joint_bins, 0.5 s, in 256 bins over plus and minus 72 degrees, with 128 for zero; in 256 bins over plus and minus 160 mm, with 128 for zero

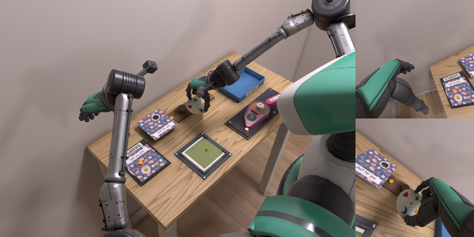R joints -41 134 30 117 57 -47 94, 533 -233 876, 1 -1 -100, 98 -19 1, 44, tips 15 6 124, 15 87 125, 6 44 67, -10 41 60, -21 40 54. L joints 91 39 -60 99 57 -94 50, 583 133 1064, 0 0 -100, -100 0 0, 96, tips 15 12 123, 21 -106 124, 4 -106 125, -13 -107 122, -28 -104 102. Torso joints 218. Base. Camera 102 484 1682, 40 -55 -73, -81 -58 -1

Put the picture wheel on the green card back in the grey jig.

118 134 139 137 140 83 185 78 128 128 128 128 128 128 128 128 128 128 128 128 128 128 128 128 128 128 128 128 128 128 255 128 128 128 128 128 128 128 128 128 128 128 128 128 128 128 129 128 128 128
